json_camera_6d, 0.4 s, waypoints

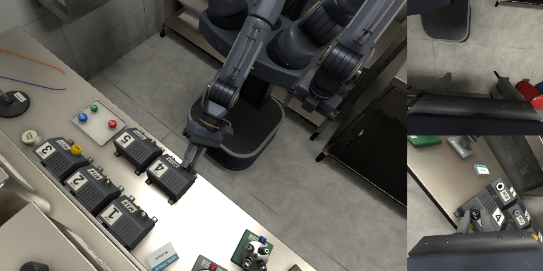R -40 82 827, -43 88 20, -73 -20 -65, 23. L 293 -57 837, -8 49 87, 76 59 -26, 110. Camera 840, 8 -49 -87
{"right": {"position": [-0.040, 0.082, 0.827], "rotation": [0.535, 0.429, -0.728, -0.728, -0.201, -0.655], "gripper": 0.023}, "left": {"position": [0.293, -0.057, 0.837], "rotation": [0.639, -0.645, 0.420, 0.765, 0.591, -0.258], "gripper": 0.110}}

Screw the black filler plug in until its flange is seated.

{"right": {"position": [-0.039, 0.080, 0.825], "rotation": [0.544, 0.433, -0.719, -0.723, -0.193, -0.663], "gripper": 0.036}, "left": {"position": [0.293, -0.058, 0.837], "rotation": [0.639, -0.644, 0.421, 0.765, 0.590, -0.259], "gripper": 0.110}}
